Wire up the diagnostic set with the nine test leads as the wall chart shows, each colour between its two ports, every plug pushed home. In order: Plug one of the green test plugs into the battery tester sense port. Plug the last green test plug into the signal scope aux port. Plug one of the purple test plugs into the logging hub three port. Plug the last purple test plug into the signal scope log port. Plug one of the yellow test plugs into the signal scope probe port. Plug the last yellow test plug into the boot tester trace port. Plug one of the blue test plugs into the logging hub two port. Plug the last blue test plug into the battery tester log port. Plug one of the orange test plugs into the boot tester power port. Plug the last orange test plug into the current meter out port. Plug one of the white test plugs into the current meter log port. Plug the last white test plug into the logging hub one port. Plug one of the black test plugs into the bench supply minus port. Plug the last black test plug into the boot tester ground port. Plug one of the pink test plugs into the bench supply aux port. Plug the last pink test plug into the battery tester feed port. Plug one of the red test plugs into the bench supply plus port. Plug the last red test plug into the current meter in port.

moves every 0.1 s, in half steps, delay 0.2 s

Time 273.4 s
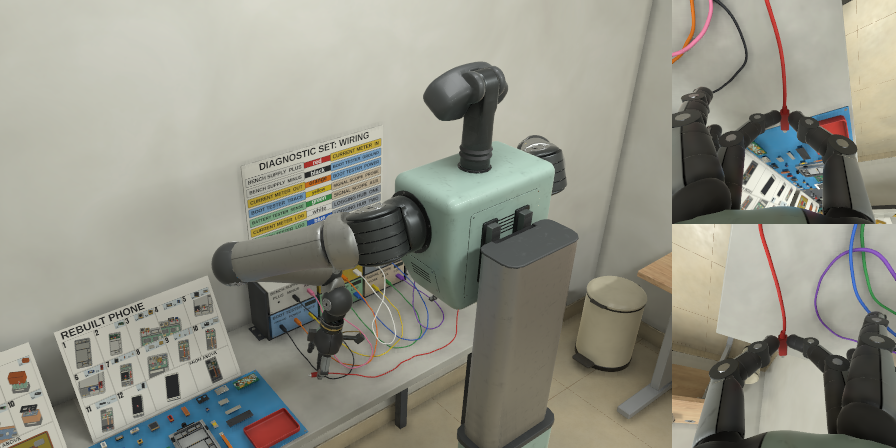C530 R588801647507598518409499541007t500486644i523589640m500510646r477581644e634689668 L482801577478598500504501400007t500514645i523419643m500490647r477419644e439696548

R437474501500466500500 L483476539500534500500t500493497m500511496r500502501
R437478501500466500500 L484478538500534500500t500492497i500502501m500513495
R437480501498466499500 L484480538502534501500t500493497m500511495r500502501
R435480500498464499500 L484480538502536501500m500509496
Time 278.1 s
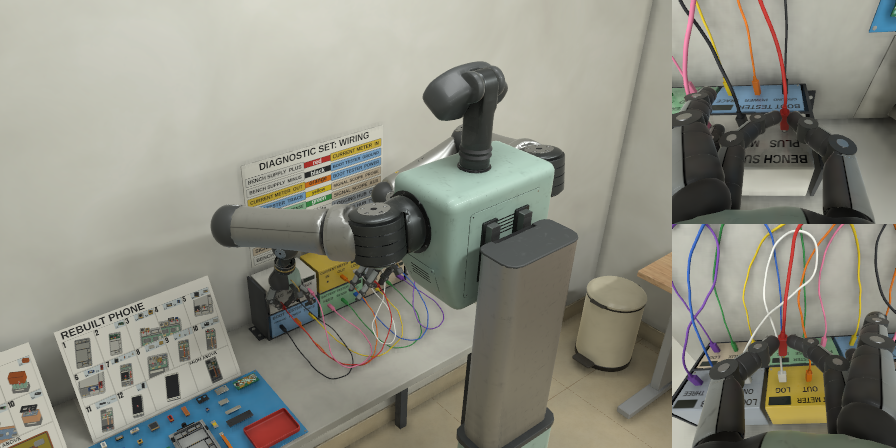C530 R525785649490598514417500444007t500486644i523589640m500510646r477580644e589680669 L455789633491598518411500454004t500512644i523422645m500490646r477422645e439680560

L496498509
L495498511
L495498511
L492498512
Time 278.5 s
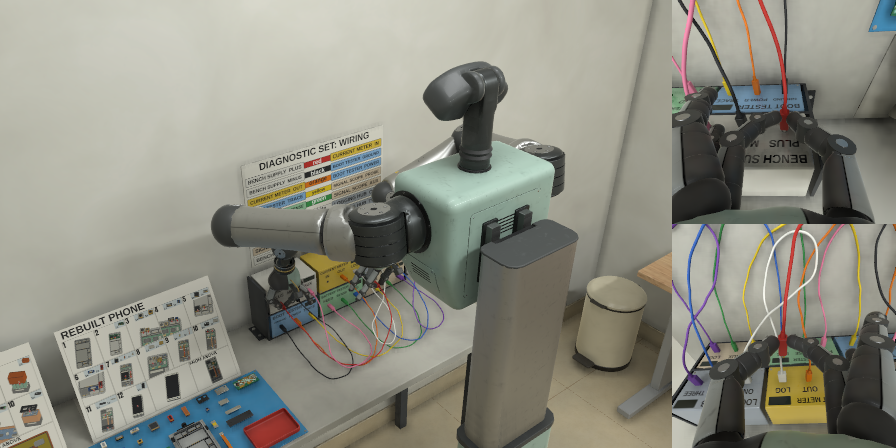C530 R525785648490598514417500444007t500486644i523589640m500510646r477580644e589680669 L455789633491598518411500454004t500512644i523423645m500490646r477422645e439680560

L491496513
L492496516
L491498518e506492513
L491498518e506492513
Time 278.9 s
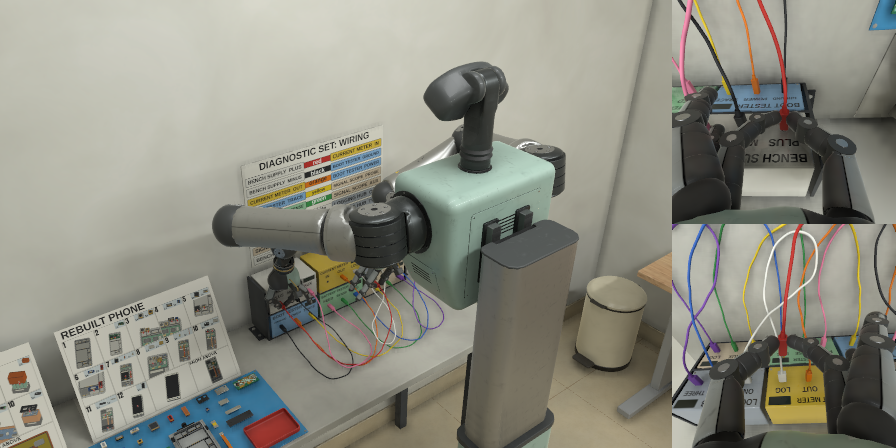C530 R525785648490598514417500444007t500486644i523589640m500510646r477580644e589680669 L455789633491598518411500454004t500512644i523423645m500490646r477422645e440680561

Le505500511
hold
L491496513
hold
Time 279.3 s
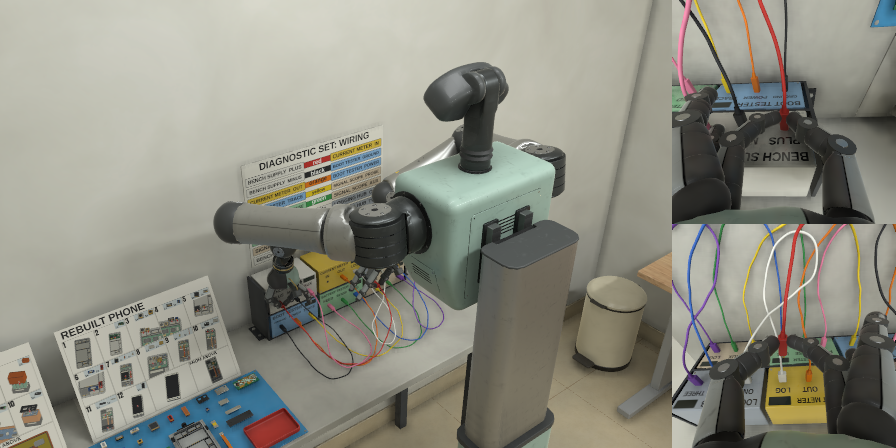C530 R525785648490598514417500444007t500486644i523589640m500510646r477580644e589680669 L454789634491598517411500454004t500511644i523423645m500490646r477422645e440679562

hold
L496496507t500477487m500536476
L499496502t500484492m500527485
L499498502t500494498m500510496
L499496502t500501500m500501500
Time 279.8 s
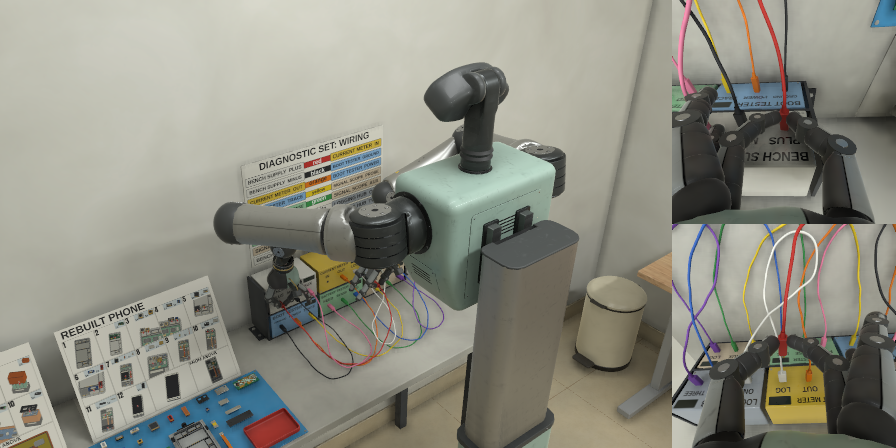C530 R525785649490598514417500444007t500486644i523589640m500510646r477580644e589680670 L454789634491598518411500454004t500512644i523423645m500490646r477422645e440679562

L499496502m500501500
Lt500501500m500500499
Lm500500499
Lt500503500i500497499m500498499r500497499
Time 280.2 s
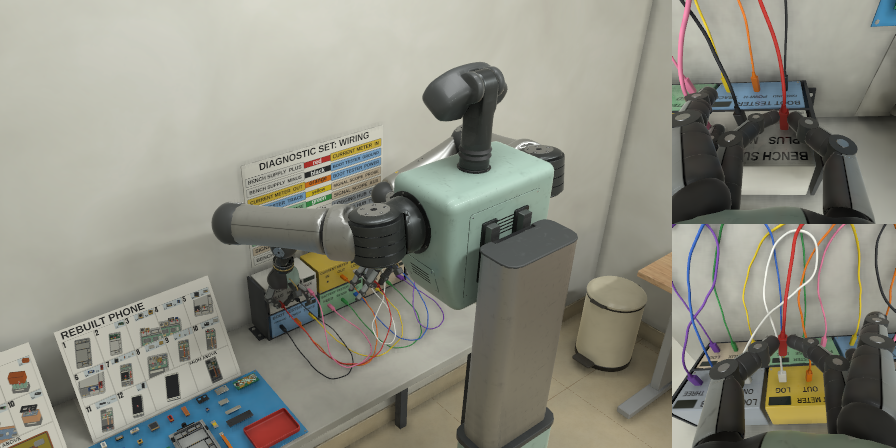C530 R525785649490598514417500444007t500486644i523589640m500510646r477580644e589680670 L454789634491598518411500454008t500513644i523423645m500488647r477422645e440679561

Lt500505500m500496500r500496498
Lr500496498
Lt500502500m500498500
Lt500499500r500498499
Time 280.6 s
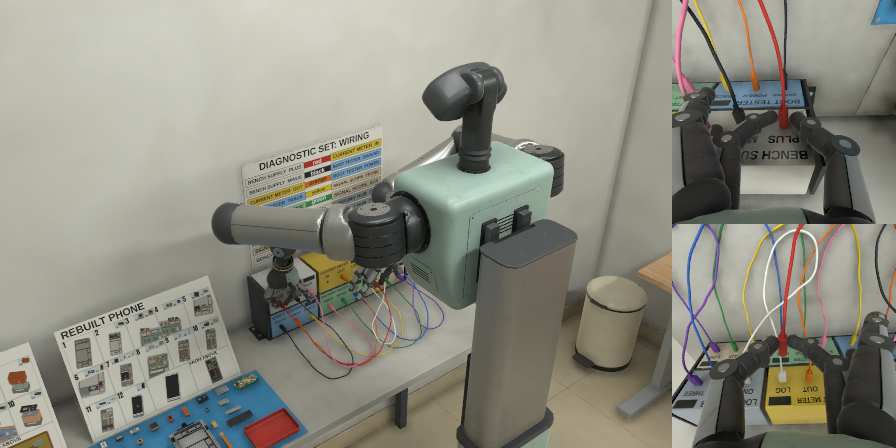C530 R525785649490598514417500444007t500486644i523589640m500510646r477580644e589680670 L454789635491598519411500454014t500516644i523421644m500485647r477420644e439679561

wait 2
L504488493r500501500
L509476487
L516464477t500501500i500490495r500492496
L524456468t500502500i500486492r500489494
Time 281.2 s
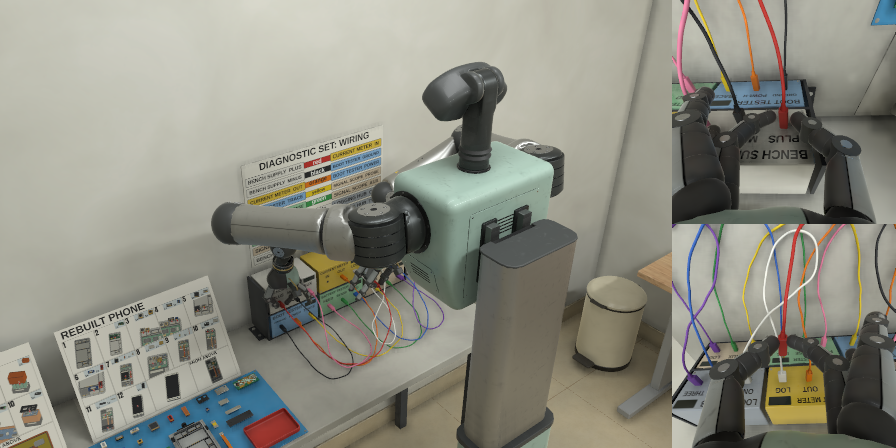C530 R525785649490598514417500444007t500486644i523589640m500510646r477580644e589680670 L454787634491598519411500454015t500516644i523420644m500483647r477418643e439678560

L530452455498498499500t500502501i500486492r500484490
R501498496 L531454446498496499500i500487491m500499500r500487491
R490496476498496503500 L516474441498486499500t500501501i500490492
R473492458496492509500 L498494441498474499500t500501500r500494495
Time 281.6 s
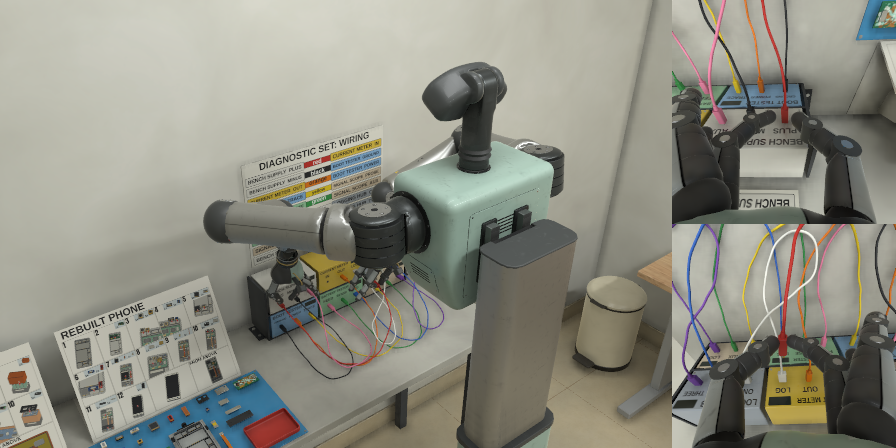C530 R525785649490598514417500444007t500486644i523589640m500510646r477580644e589680669 L459778626491598518412500453016t500518645i523406636m500483647r477406636e435673553

R447488467496490514500 L486508445498468499500i500496497e492502473
R426486489494488516500 L481514449498466499500e492500476
R415488508493490514500 L478518454498466499500i500499499e492506473
R417494516495492511500 L479520452498468499500
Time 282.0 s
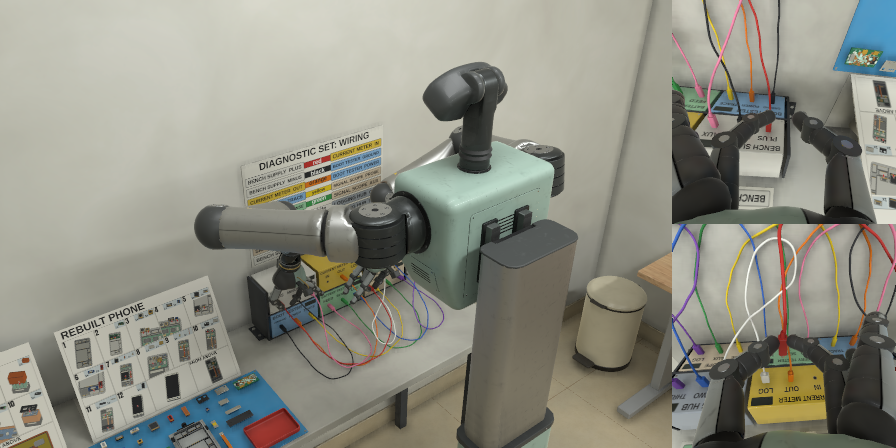C530 R516783642482598511421492440007t500486644i523589640m500510646r477580644e586681668 L458777614488598516423501437018t500519645i523398630m500483647r477398630e432673545

R436506524497496508500 L481516456498470499500
R458518527m500493497 L483514457498472499500
R473526530t500506498m500491497r500499501 L485512461498478499500
R481528528t500505498m500493497e481508489 L491510470497484501500
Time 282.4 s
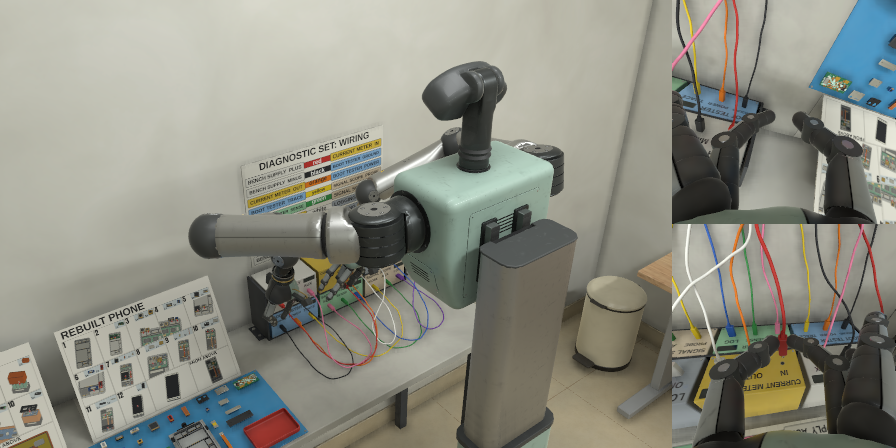C530 R500783646475597507424485436007t500486644i523589640m500510646r477580644e581682666 L454781605486598512438501422018t500519645i523398629m500483647r477398629e431675540

R486524524e482506491 L495504482
R491518521t500506498m500492497e488510492 L501500496500498500500
R498510511t500505498m500493497
Rr500501499
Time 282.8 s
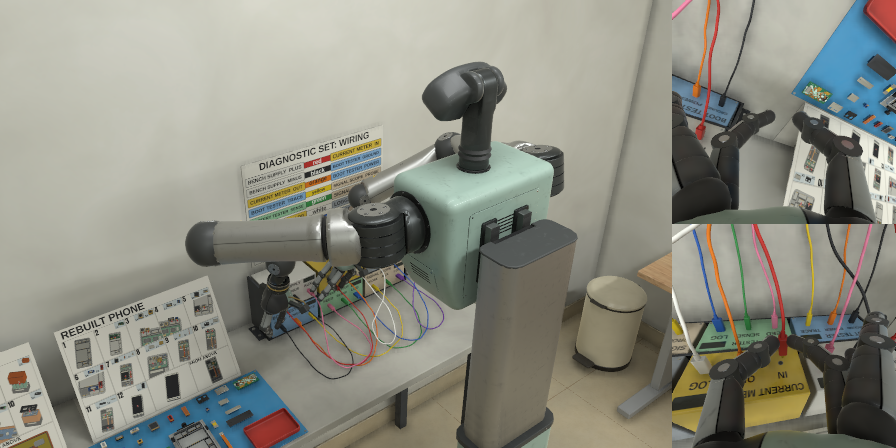C530 R494789652475597506424485436007t500486644i523589640m500510646r477580645e577684664 L451784598485598509448500414018t500519645i523398629m500483647r477398629e431676536

L503496499
hold
hold
hold
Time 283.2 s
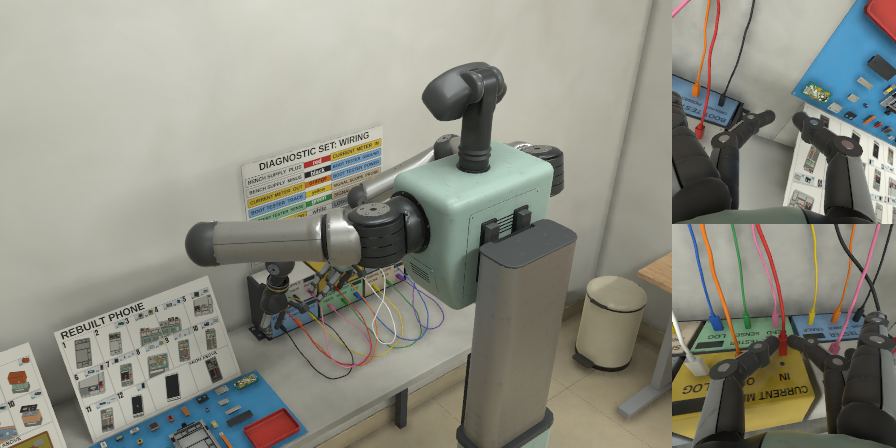C530 R494791654475597507424484436007t500486644i523589640m500510646r477580644e576685663 L451783598485599509449500414018t500519645i523398629m500483647r477398629e431676535

hold
L504498501
hold
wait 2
R501498503499500502500t500508497i500502499m500487495r500501499
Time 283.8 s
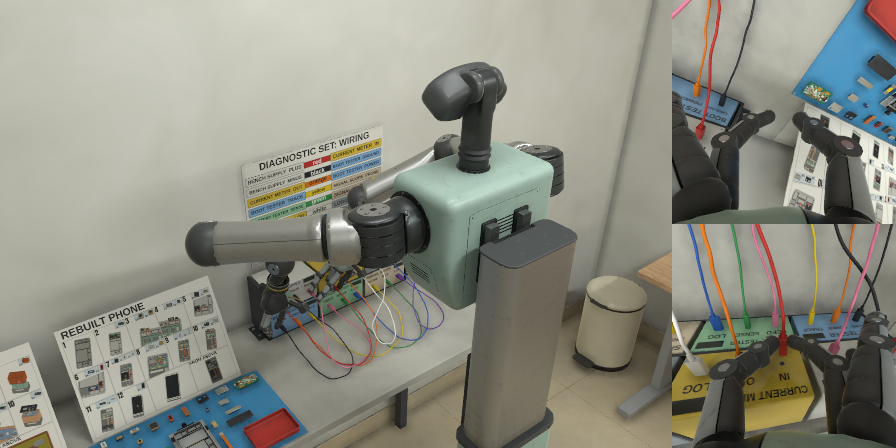C530 R494791654475596507424484436007t500486644i523589640m500510646r477580644e576685663 L451783599485599509449500414018t500519645i523398629m500483647r477398629e431676536

R499496509497500501500t500513495m500481491r500501500
R498496511497500501500t500513494i500500499m500480490r500499501
R495496511t500513494i500499500r500498501
R495498511499500502500i500497502r500497501
R496498509i500493504r500498501
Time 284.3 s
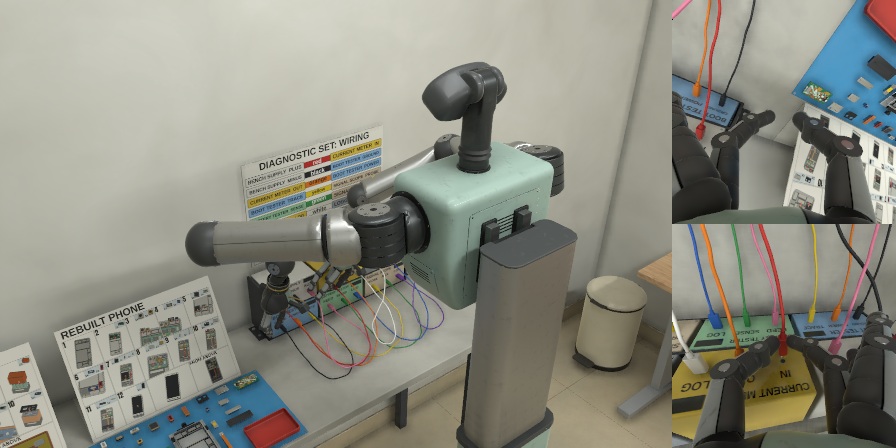C530 R493790656474596505424483437005t500487644i523589640m500510646r477581644e576685663 L451783599485599509449500414018t500519645i523398629m500483647r477398629e431676536

R498498506
R498496506t500514494i500497502m500478489
Rt500517492i500497501m500474486
R499498504t500520490m500470482
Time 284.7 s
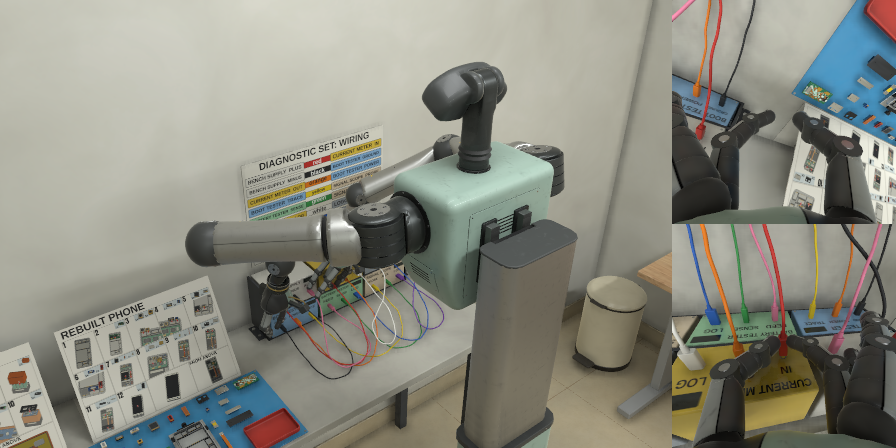C530 R492790657474596505425483437005t500487644i523584643m500510646r477579645e576685663 L451783599485599509449500414018t500519645i523398629m500483647r477398629e431676536

Rt500522488i500499500m500466479
Rt500525486i500497501m500463475
Rt500527484i500497501m500460471
R498498506r500499500
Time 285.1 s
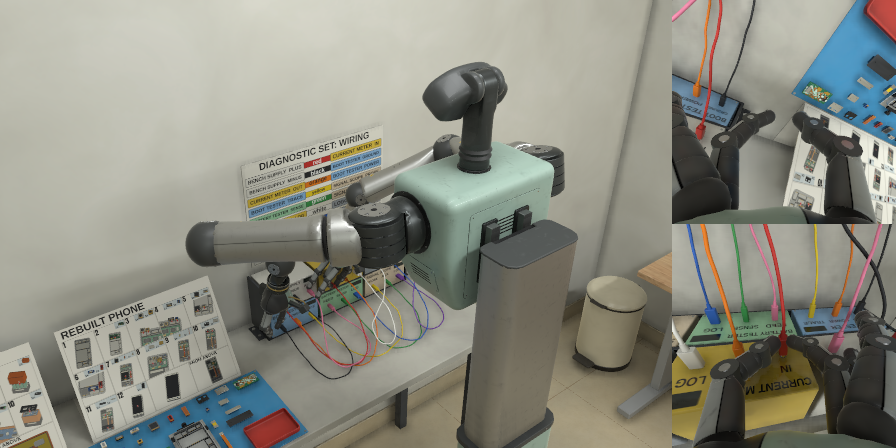C530 R492790657474596504425483437004t500488644i523581644m500510646r477578645e576685663 L451783599485599509449500414018t500519645i523398629m500483647r477398629e431676536

R496498509t500526485i500498501
R495496511
R493496510
R492498512
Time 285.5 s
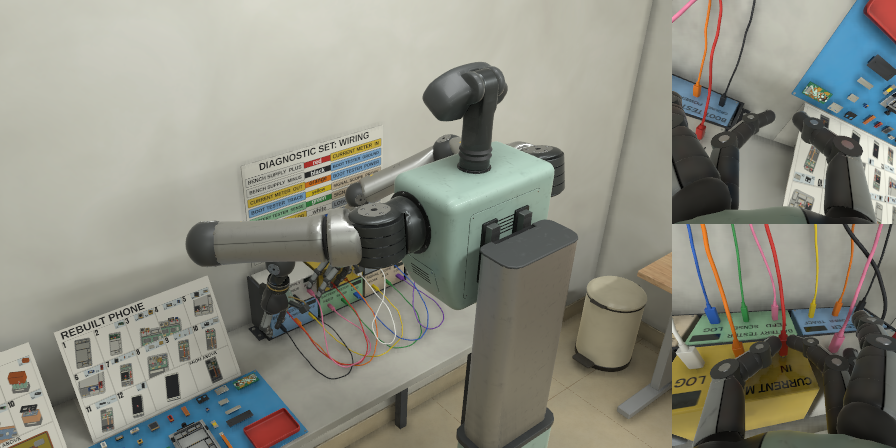C530 R492790658474596504425483436004t500488643i523578645m500510646r477577645e576685663 L451783598485599509449500414018t500519645i523398629m500483647r477398629e431676536

R493498514
R492498516
R491498518
R491498518
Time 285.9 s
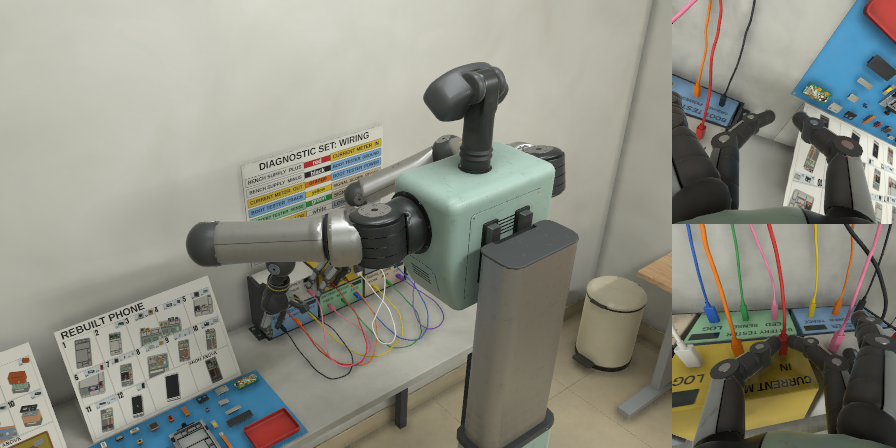C530 R491790658474597504425483436004t500488643i523578645m500510646r477577645e575685662 L451783598485598509449500414018t500519645i523398629m500483647r477398629e431676536

R493498514
R493496514
hold
hold
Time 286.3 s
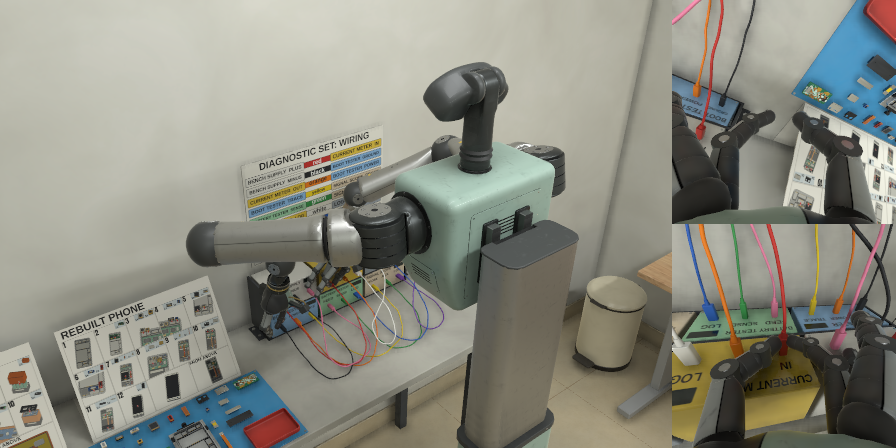C530 R491790659475597504425483436004t500488643i523578645m500510646r477577645e574685662 L451783598485598509449500414018t500519645i523398629m500483647r477398629e431676536

R497496508
R502496501t500520490m500467480
Rt500507497m500488495
Rt500499500m500500501
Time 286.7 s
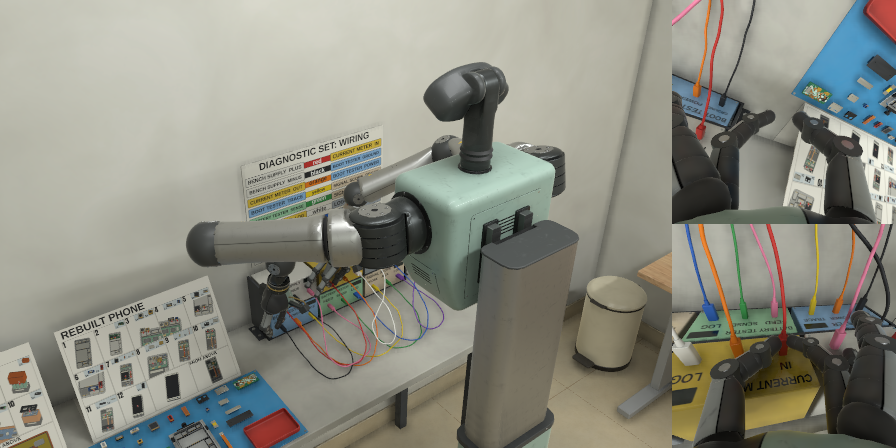C530 R491790659474597504425483437004t500488643i523578645m500510646r477577645e575685663 L451783599485599509449500414018t500519645i523398629m500483647r477398629e431676536

Rm500501500
R501498503
Rt500500499m500500499
Rt500497500i500502499m500502499r500502499
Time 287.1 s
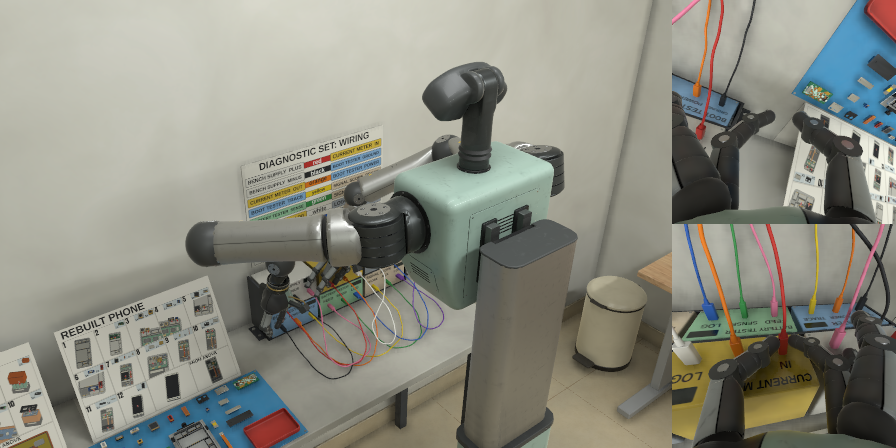C530 R490790659474596505425483437008t500486643i523578645m500512647r477577645e575685663 L451783599485599509449500414018t500519645i523398629m500483647r477398629e431676536

Rm500503499
Rt500497500
R504498498t500499500m500501500
Rt500501500
Rt500501500i500508496m500501500r500508496
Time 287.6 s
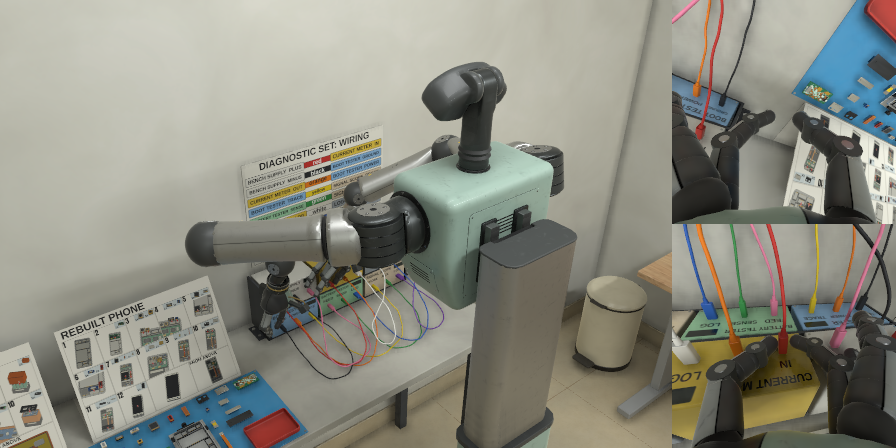C530 R490790659474596505425483437014t500483643i523579644m500515646r477579644e575685663 L451783599485599509449500414018t500519645i523398629m500483647r477398629e431676536

R504496498t500499501i500513492m500502501r500513493
R506488494t500498501i500514492r500518489
R511476488i500513491r500515490
R518464476t500498501i500510493r500511492
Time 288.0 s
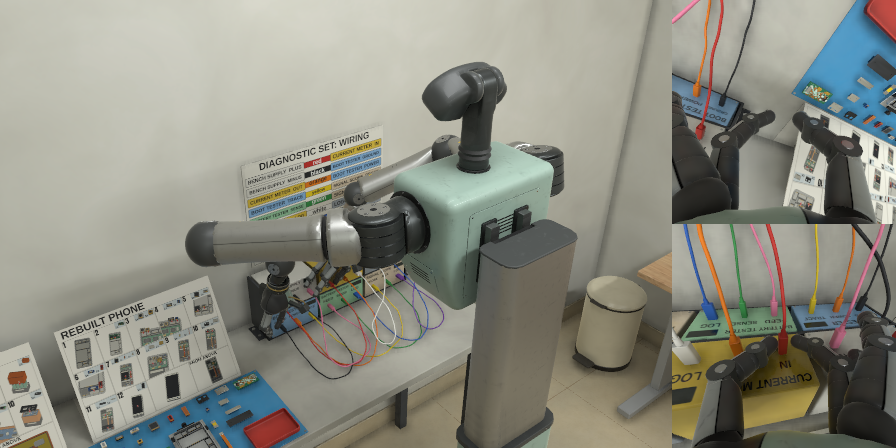C530 R490790659474596505425483437014t500484643i523585641m500515646r477585641e575685663 L451783599485599509449500414018t500519645i523398629m500483647r477398629e431676536

R528454466i500508494r500507495
R538448458i500506495
R549448459503502499500t500498501m500502500e525466517 L506496502t500502500m500498500
R569458479506504499500t500495500m500505500e540470520 L524486511502508504500t500504500m500496500
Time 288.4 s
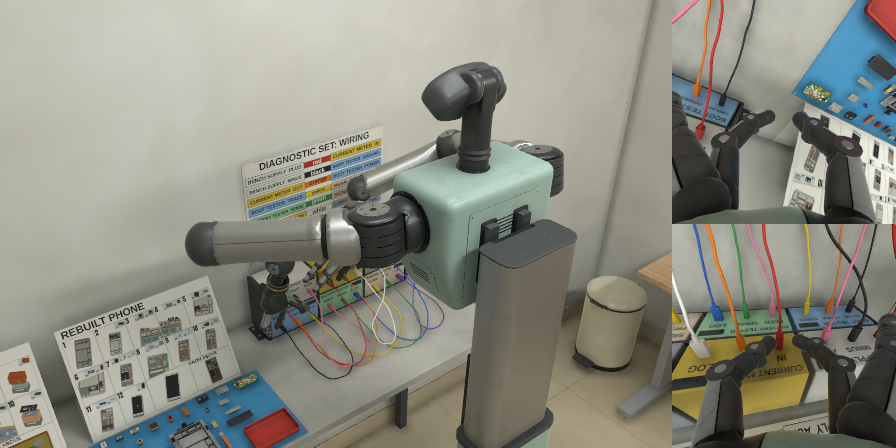C530 R494783654473596505425482437017t500482645i523599632m500517647r477601631e579682665 L451784599485599509449500414018t500519645i523398629m500483647r477398629e431676536

R585470506510506499500i500503497m500504500e558478522 L543472522507516507500
R594478522513508499500 L560464533509520511500
R596482529514508497500i500504496 L568460538509524511500
R594482532514508497500 L570458540509526511500e514486558
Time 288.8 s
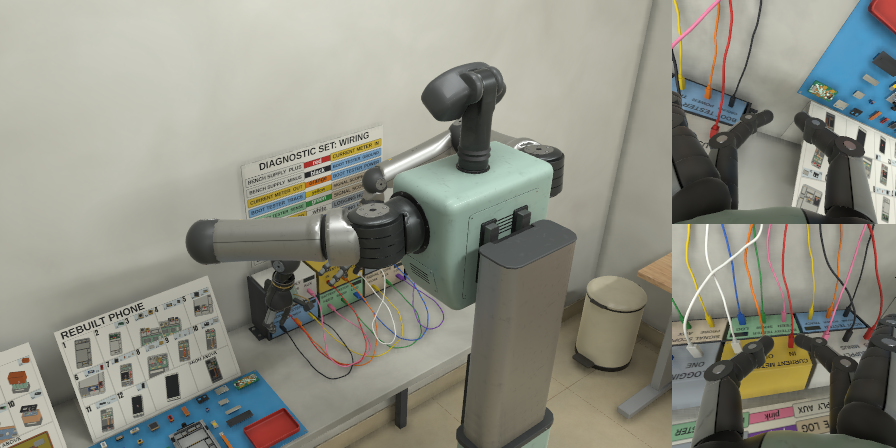C530 R510773651474596512422486439024t500478645i523600632m500520647r477602629e593674671 L456780602483598514442501419025t500522645i523398629m500479647r477398629e431675541

R593482531514508497500 L568456538511524512500t500502500m500498500e520486564
R594482529514508500500i500504496 L569456537511524512500t500505500m500495500e526488568
R592482528514508500500t500499500i500504496m500502500 L566458537509524511500t500508500m500492500e530474573
R585482528513508499500t500495500m500505500 L560464533508520510500t500511500m500490500e534460576
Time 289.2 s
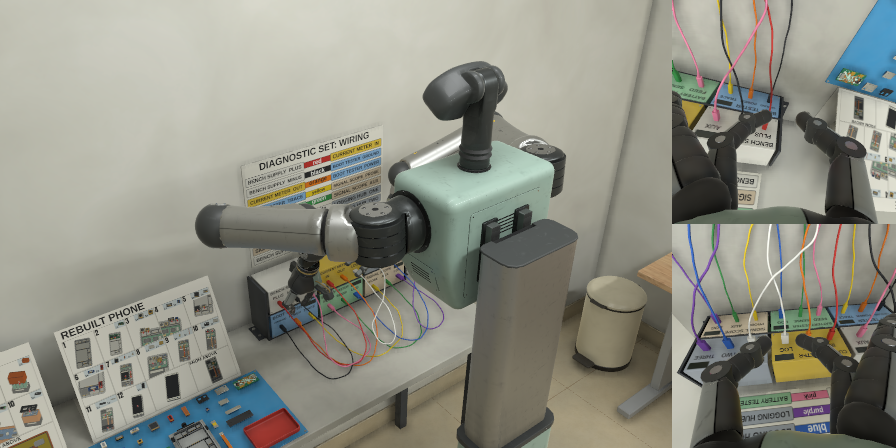C530 R528770657476595522419493442026t500477645i523600632m500521647r477602629e605672674 L470772610478595524429501429027t500523645i523398629m500478647r477398629e434673550

R575486524509506497500t500492500m500509500 L545474523506512506500t500512500m500489500e529458561
R560490518507504497500t500489500m500511500 L524484511503506502500t500510500m500491500e515474532
R544490513506504499500t500488500m500512500 Lm500494500
R521494504t500490500m500509500
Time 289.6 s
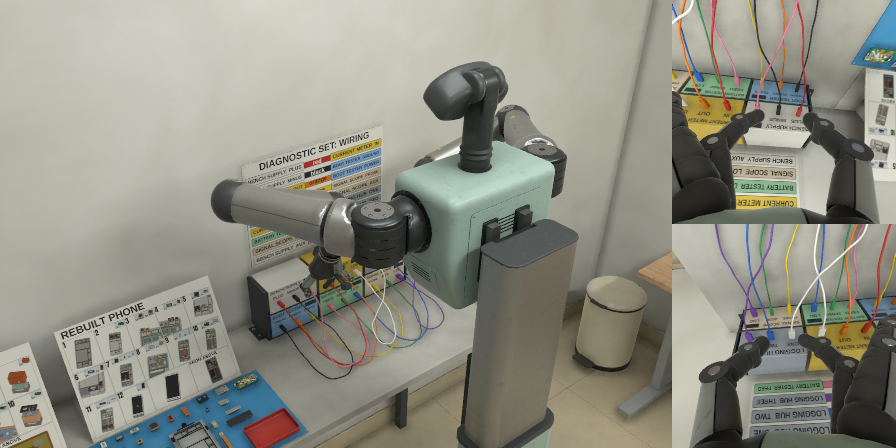C530 R549766664478592532416499446037t500472645i523600632m500527647r477602629e624668674 L483764618476591533419500441049t500534645i523398629m500467647r477398629e441664566

hold
L498500499m500499500
R499498497
hold
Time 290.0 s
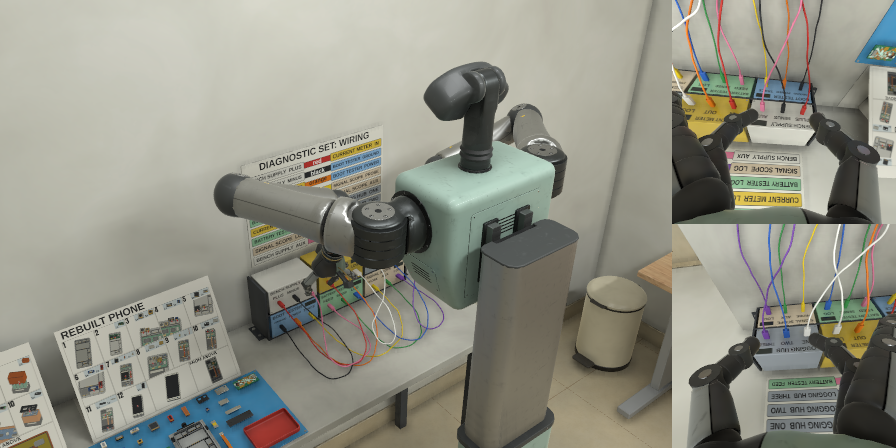C530 R553765666479592534415500447056t500462645i523600632m500536647r477602629e627668673 L483763618476591533419500441058t500538645i523398629m500463647r477398629e441664566

hold
L501498496
hold
hold
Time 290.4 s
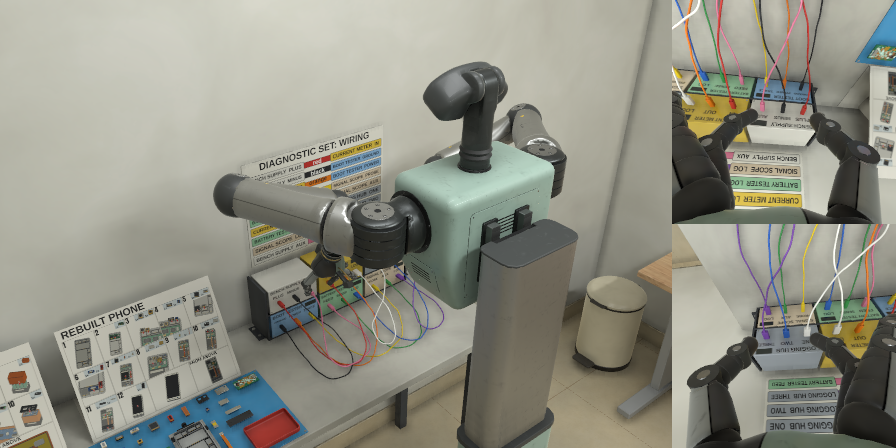C530 R553765666479592534415500447058t500461645i523600632m500537647r477602629e627668673 L483764618476591533419500441058t500539645i523398629m500463647r477398629e441664566

R499498497
hold
hold
hold
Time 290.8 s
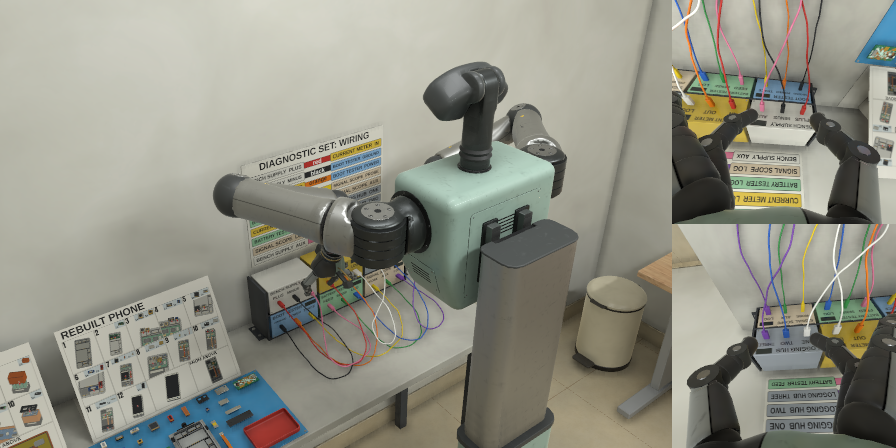C530 R553765666479592534415500447058t500461645i523600632m500537647r477602629e627668673 L483764618476591533419500441058t500539645i523398629m500463647r477398629e441664566

hold
hold
hold
hold
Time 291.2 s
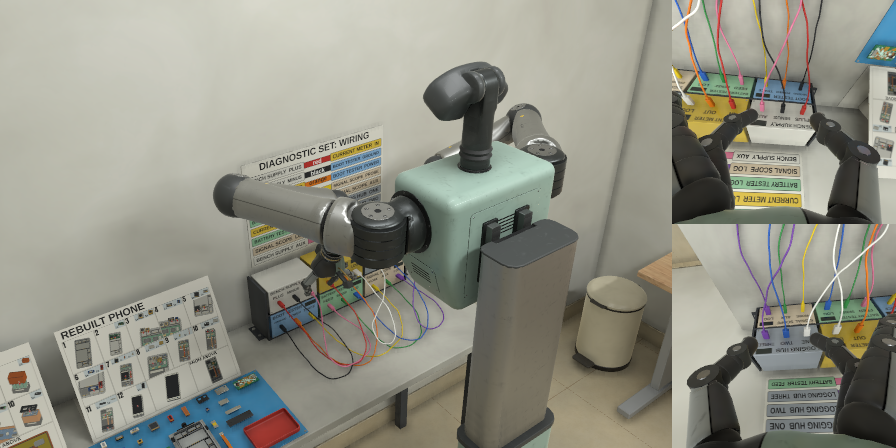C530 R553765666479592534415500447058t500461645i523600632m500537647r477602629e627668673 L483764618476591533419500441058t500539645i523398629m500463647r477398629e441664566

hold
hold
hold
hold
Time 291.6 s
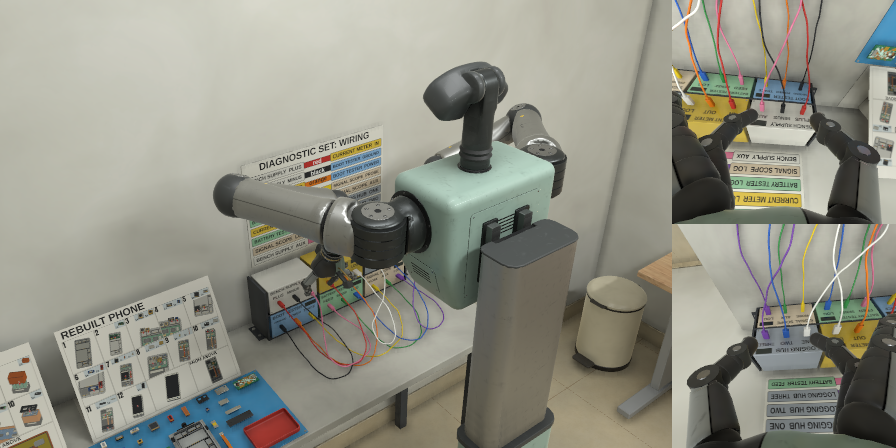C530 R553765666479592534415500447058t500461645i523600632m500537647r477602629e627668673 L483764618476591533419500441058t500539645i523398629m500463647r477398629e441664566

done
